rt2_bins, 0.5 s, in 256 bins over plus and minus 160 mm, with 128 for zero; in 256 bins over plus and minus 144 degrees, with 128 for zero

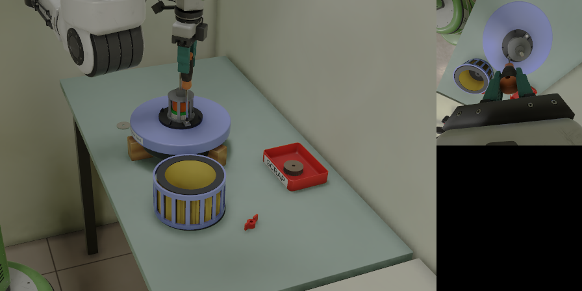R 347 451 281, -3 0 -100, 8 100 0, 31. Base. Camera 760 -981 998, -18 82 -54, 97 24 3

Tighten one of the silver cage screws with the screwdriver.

0 130 129 128 128 128 73 197 128 128 128
